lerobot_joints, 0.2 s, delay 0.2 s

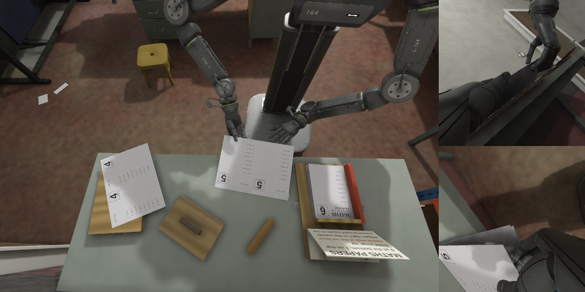R joints 19 68 -69 113 -8 -23 -108, 446 -246 765, 90 42 -9, -9 -1 -100, 15, tips 13 26 104, 18 53 105, 3 53 105, -11 53 102, -23 55 92. L joints 35 15 -114 76 102 61 -47, 386 -85 686, 60 -49 -63, -49 39 -77, 26, tips 47 -87 63, 22 -121 81, 3 -129 86, -15 -122 82, -33 -103 71. Torso joints 714. Base. Camera 795 -216 1484, -40 -11 -91, -18 98 -4
{"right_j1.pos": 19.0, "right_j2.pos": 67.9, "right_j3.pos": -68.9, "right_j4.pos": 112.6, "right_j5.pos": -8.2, "right_j6.pos": -23.4, "right_j7.pos": -107.8, "right_grip.pos": 18, "right_thumb_x.pos": 12.5, "right_thumb_y.pos": 25.7, "right_thumb_z.pos": 104.2, "right_index_x.pos": 18.0, "right_index_y.pos": 53.3, "right_index_z.pos": 104.9, "right_middle_x.pos": 3.4, "right_middle_y.pos": 52.5, "right_middle_z.pos": 105.2, "right_ring_x.pos": -10.8, "right_ring_y.pos": 53.0, "right_ring_z.pos": 102.3, "right_little_x.pos": -23.3, "right_little_y.pos": 55.2, "right_little_z.pos": 91.9, "left_j1.pos": 35.2, "left_j2.pos": 15.3, "left_j3.pos": -113.7, "left_j4.pos": 75.8, "left_j5.pos": 102.1, "left_j6.pos": 61.3, "left_j7.pos": -47.4, "left_grip.pos": 32, "left_thumb_x.pos": 46.6, "left_thumb_y.pos": -86.8, "left_thumb_z.pos": 62.9, "left_index_x.pos": 22.4, "left_index_y.pos": -121.2, "left_index_z.pos": 80.9, "left_middle_x.pos": 3.2, "left_middle_y.pos": -129.2, "left_middle_z.pos": 85.7, "left_ring_x.pos": -14.7, "left_ring_y.pos": -121.7, "left_ring_z.pos": 81.7, "left_little_x.pos": -33.1, "left_little_y.pos": -103.1, "left_little_z.pos": 71.1, "t1.pos": 714.1, "forward.pos": 0.0, "left.pos": 0.0, "turn_left.pos": 0.0}

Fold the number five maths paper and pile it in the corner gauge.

{"right_j1.pos": 19.7, "right_j2.pos": 67.7, "right_j3.pos": -69.3, "right_j4.pos": 112.2, "right_j5.pos": -7.4, "right_j6.pos": -23.4, "right_j7.pos": -108.4, "right_grip.pos": 12, "right_thumb_x.pos": 12.5, "right_thumb_y.pos": 28.7, "right_thumb_z.pos": 104.2, "right_index_x.pos": 18.0, "right_index_y.pos": 50.8, "right_index_z.pos": 104.9, "right_middle_x.pos": 3.4, "right_middle_y.pos": 48.5, "right_middle_z.pos": 105.2, "right_ring_x.pos": -10.8, "right_ring_y.pos": 48.5, "right_ring_z.pos": 102.3, "right_little_x.pos": -23.3, "right_little_y.pos": 50.7, "right_little_z.pos": 91.9, "left_j1.pos": 35.2, "left_j2.pos": 15.3, "left_j3.pos": -113.8, "left_j4.pos": 75.8, "left_j5.pos": 102.1, "left_j6.pos": 61.3, "left_j7.pos": -47.3, "left_grip.pos": 32, "left_thumb_x.pos": 47.2, "left_thumb_y.pos": -86.5, "left_thumb_z.pos": 63.1, "left_index_x.pos": 22.3, "left_index_y.pos": -121.0, "left_index_z.pos": 81.6, "left_middle_x.pos": 3.2, "left_middle_y.pos": -129.1, "left_middle_z.pos": 85.8, "left_ring_x.pos": -15.2, "left_ring_y.pos": -121.3, "left_ring_z.pos": 82.1, "left_little_x.pos": -33.0, "left_little_y.pos": -102.7, "left_little_z.pos": 71.5, "t1.pos": 714.1, "forward.pos": 0.0, "left.pos": 0.1, "turn_left.pos": 0.0}
